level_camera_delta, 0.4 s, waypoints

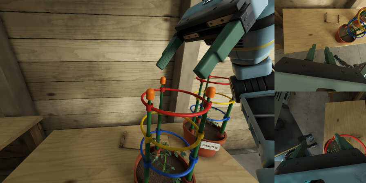R 74 16 189, -56 80 -20, -33 0 94, 94. L -300 113 94, 13 82 56, 97 0 -23, 30. Base. Head -40 19. Camera 1308, 0 33 94, 100 0 0

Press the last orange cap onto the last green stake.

R505481467500500499516 L500500500 B500500500
